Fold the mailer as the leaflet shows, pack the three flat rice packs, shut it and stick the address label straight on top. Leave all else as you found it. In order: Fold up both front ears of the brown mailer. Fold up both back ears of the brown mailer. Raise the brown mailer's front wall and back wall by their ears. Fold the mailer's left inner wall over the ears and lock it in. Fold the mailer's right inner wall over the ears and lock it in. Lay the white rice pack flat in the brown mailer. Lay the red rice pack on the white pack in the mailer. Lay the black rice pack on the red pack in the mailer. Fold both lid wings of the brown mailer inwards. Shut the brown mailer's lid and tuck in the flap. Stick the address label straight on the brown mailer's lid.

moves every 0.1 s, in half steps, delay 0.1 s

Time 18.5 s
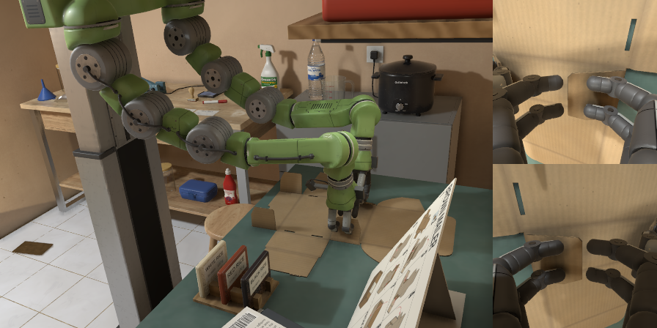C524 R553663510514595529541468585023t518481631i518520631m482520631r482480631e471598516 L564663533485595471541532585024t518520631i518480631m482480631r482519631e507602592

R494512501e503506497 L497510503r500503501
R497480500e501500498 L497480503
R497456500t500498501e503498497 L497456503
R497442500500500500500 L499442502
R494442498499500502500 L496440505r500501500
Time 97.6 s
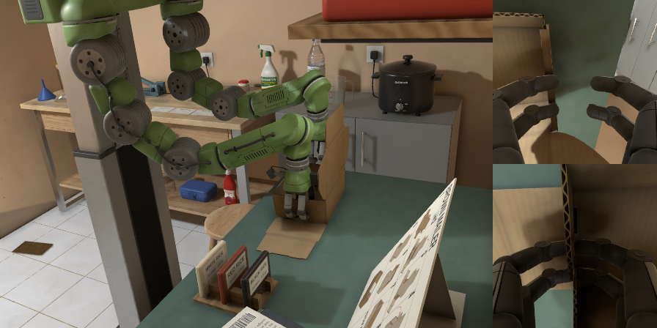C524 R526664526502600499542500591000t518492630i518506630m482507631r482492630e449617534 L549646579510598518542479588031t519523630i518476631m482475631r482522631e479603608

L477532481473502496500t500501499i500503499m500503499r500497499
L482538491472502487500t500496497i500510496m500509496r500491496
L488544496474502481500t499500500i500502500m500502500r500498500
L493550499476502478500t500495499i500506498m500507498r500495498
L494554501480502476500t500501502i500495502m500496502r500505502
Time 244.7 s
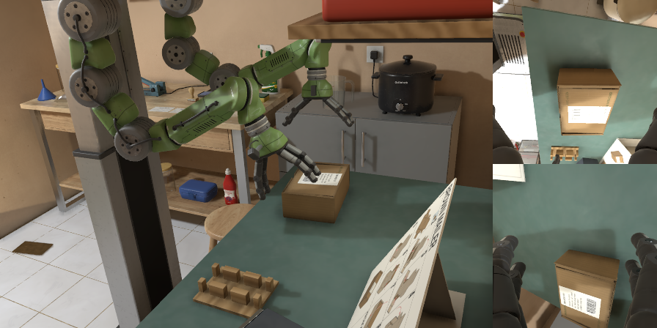C524 R516628508540590484416543534126t519425647i518574646m482574646r482426646e422600534 L548626595497598483593496462126t519602627i518399629m482399629r482603629e478588621

R469438488
R481460492
R491484498
hold
hold
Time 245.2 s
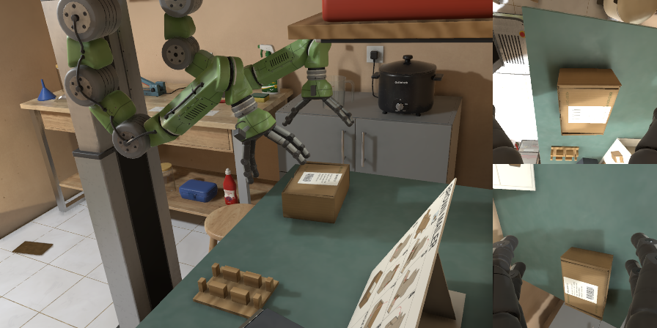C524 R511616506540590484416543534126t519425647i518574646m482574646r482426646e422598534 L548626595497598483593496462126t519602627i518399629m482399629r482603629e478588621

hold
hold
R497498500
R496498499
hold
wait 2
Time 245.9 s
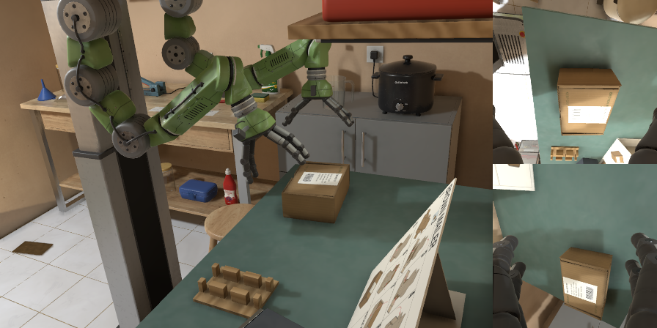C524 R510616506539591484416542534126t519425647i518574646m482574646r482426646e421598534 L548626595497598483593496462126t519602627i518399629m482399629r482603629e478588621

hold
hold
hold
hold
hold
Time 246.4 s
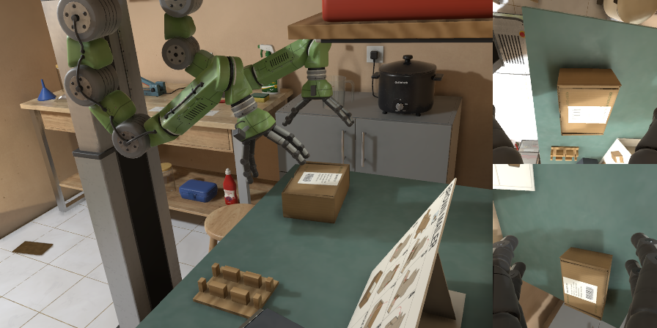C524 R510616506539591484416542534126t519425647i518574646m482574646r482426646e421598534 L548626595497598483593496462126t519602627i518399629m482399629r482603629e478588621

hold
hold
hold
hold
hold
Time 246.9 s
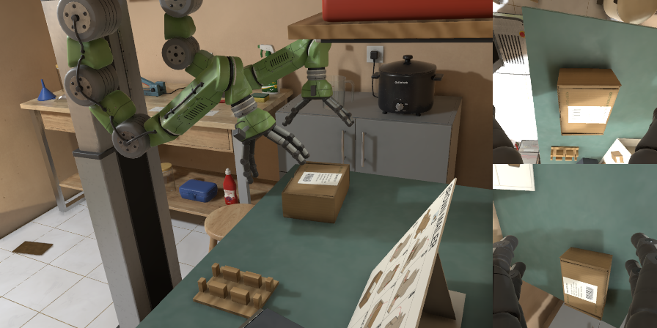C524 R510616506539591484416542534126t519425647i518574646m482574646r482426646e421598534 L548626595497598483593496462126t519602627i518399629m482399629r482603629e478588621

done
